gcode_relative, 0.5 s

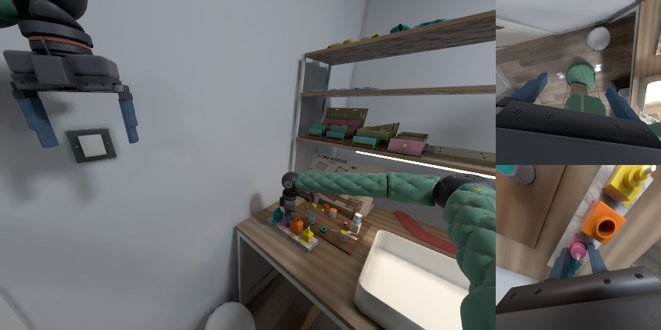R 757 -409 71, 0 0 -100, -92 38 0, 34. L 498 152 563, 0 0 -100, 0 -100 0, 110. Base. Camera 151 -27 620, 90 -26 -35, -27 -96 0

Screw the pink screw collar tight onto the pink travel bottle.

T1 G91 G1 X0.5 Y-0.5 Z-0.3 A-0.1 B-0.3 C56.1 S34.2
